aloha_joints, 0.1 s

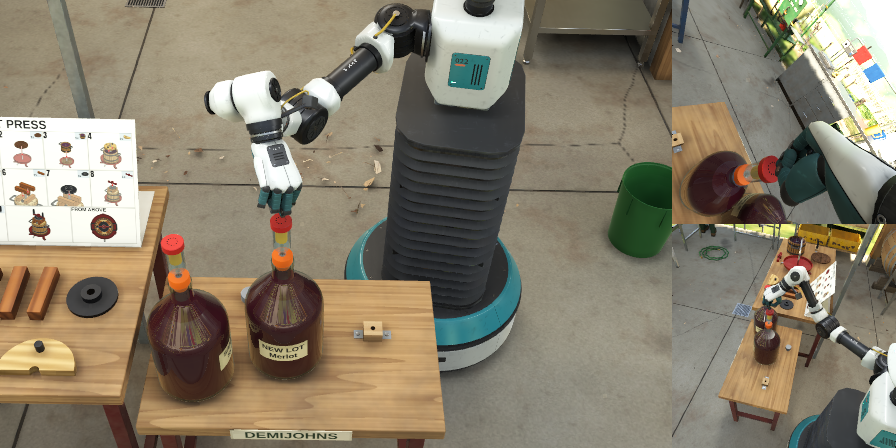R joints 81 31 62 -137 105 133, 646 -326 456, 11 -11 -99, 77 64 1, 0, tips 26 48 82, 17 51 125, 6 44 80, -10 40 71, -22 39 67. Torso joints 203. Base. Camera 1652 -68 1483, -69 -11 -72, -17 98 2
[1.409, 0.542, 1.090, -2.396, 1.829, 2.317, 0.00, 0.026, 0.048, 0.082, 0.017, 0.051, 0.125, 0.006, 0.044, 0.080, -0.010, 0.040, 0.071, -0.022, 0.039, 0.067, 0.203, 0.000, 0.000, 0.000]

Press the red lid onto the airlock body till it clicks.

[1.408, 0.542, 1.092, -2.396, 1.829, 2.317, 0.00, 0.022, 0.045, 0.081, 0.018, 0.046, 0.124, 0.006, 0.043, 0.075, -0.010, 0.040, 0.066, -0.022, 0.039, 0.060, 0.203, 0.000, 0.000, 0.000]
